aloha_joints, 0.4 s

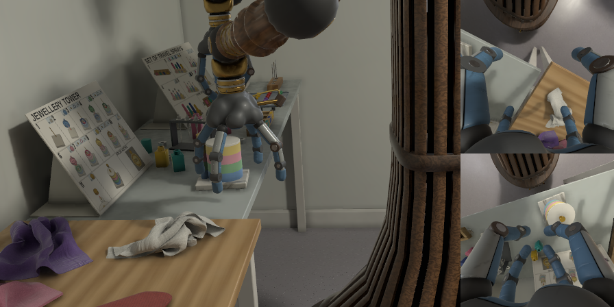R joints 37 74 -98 136 72 -96 74, 424 -48 231, 1 1 -100, 90 43 1, 45, tips 0 -33 179, 33 0 178, 0 32 178, -33 0 179. L joints 80 79 -125 144 55 -80 50, 360 296 123, 0 0 -100, -94 35 0, 180, tips 0 100 179, 100 0 179, 0 -100 179, -100 0 179. Torso joints 415. Base. Camera 174 1620 566, 14 -95 -29, -99 -12 -9
[1.392, 1.377, -2.179, 2.505, 0.955, -1.395, 0.875, 0.92, 0.000, 0.100, 0.179, 0.100, 0.000, 0.179, 0.000, -0.100, 0.179, -0.100, 0.000, 0.179, 0.640, 1.283, -1.710, 2.372, 1.262, -1.676, 1.293, 0.23, 0.000, -0.033, 0.179, 0.033, 0.000, 0.178, 0.000, 0.032, 0.178, -0.033, 0.000, 0.179, 0.415, 0.000, 0.000, 0.000]

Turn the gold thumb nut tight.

[1.392, 1.377, -2.178, 2.505, 0.956, -1.396, 0.876, 0.92, 0.000, 0.099, 0.179, 0.100, 0.000, 0.178, 0.000, -0.100, 0.179, -0.100, 0.000, 0.178, 0.648, 1.286, -1.707, 2.382, 1.276, -1.685, 1.295, 0.23, 0.000, -0.033, 0.179, 0.033, 0.000, 0.178, 0.000, 0.032, 0.179, -0.033, 0.000, 0.178, 0.415, 0.000, 0.000, 0.000]
